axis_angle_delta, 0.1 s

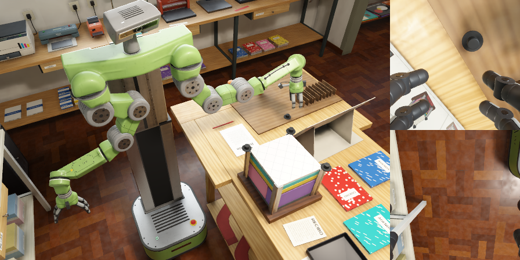R 128 -473 806, 3 -14 -99, 0 99 -14, 126, tips 18 -74 147, 18 74 147, -18 74 147, -18 -74 147. L 120 799 1007, 10 13 -99, -87 50 -2, 55, tips 18 36 146, 18 -36 146, -18 -36 146, -18 36 147. Base. Camera 1072 -161 2070, -67 25 -70, 40 91 -6

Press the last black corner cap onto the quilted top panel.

right position: 0.0 0.0 0.0; thumb: 0.0 0.0 0.0; index: 0.0 0.0 0.0; middle: 0.0 0.0 0.0; ring: 0.0 0.0 0.0
left position: -2.5 0.9 -4.1; rotation: 0.73 0.50 0.47 1.1; gripper: 5.5; thumb: 0.0 0.1 0.1; index: 0.0 0.0 0.0; middle: 0.0 0.0 0.0; ring: 0.0 -0.1 0.0
base: 0.0 0.0 0.0
